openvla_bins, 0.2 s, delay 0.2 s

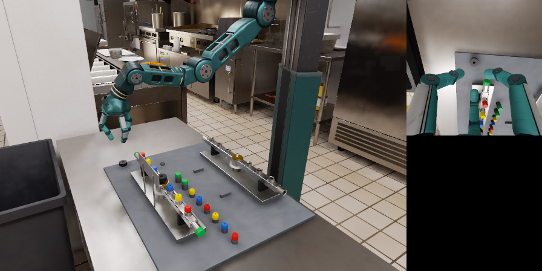R -308 2 1051, -1 91 41, 100 -3 9, 45, tips 0 -31 153, 26 15 152, -27 16 152. Base. Camera 571, 0 -91 -41

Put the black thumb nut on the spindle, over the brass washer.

128 142 134 128 128 128 79 128 128 128 128 128 128 128 128 128 128 128 128
